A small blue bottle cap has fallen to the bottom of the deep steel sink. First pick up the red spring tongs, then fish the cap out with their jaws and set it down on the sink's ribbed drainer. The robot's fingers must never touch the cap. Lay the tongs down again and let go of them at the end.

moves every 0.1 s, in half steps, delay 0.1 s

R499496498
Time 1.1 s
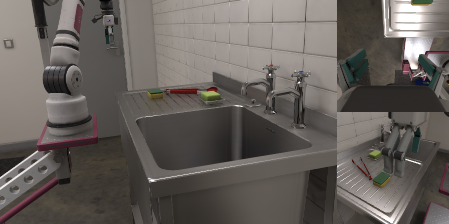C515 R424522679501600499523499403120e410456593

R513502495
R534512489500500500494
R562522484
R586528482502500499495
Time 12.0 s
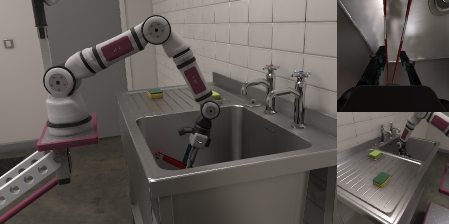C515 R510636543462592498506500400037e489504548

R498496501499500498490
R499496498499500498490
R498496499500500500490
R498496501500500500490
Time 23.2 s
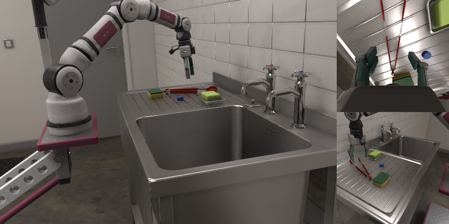C515 R522562660509600499484500401089e454483603

R498420499500500500521
R499450498
R499478496
hold
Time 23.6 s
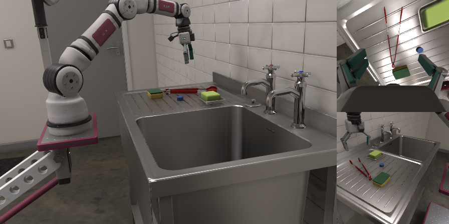C515 R522548661509600499484500401120e453481601

hold
hold
hold
hold
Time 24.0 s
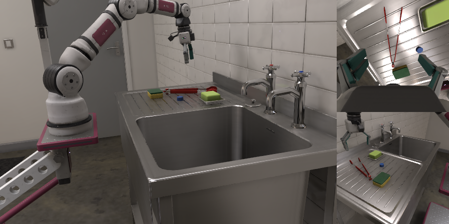C515 R522548660509600499484500401120e453481601

hold
hold
hold
hold
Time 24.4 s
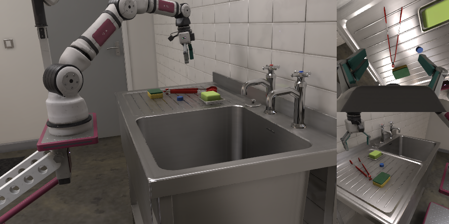C515 R522548660509600499484500401120e453481601

done
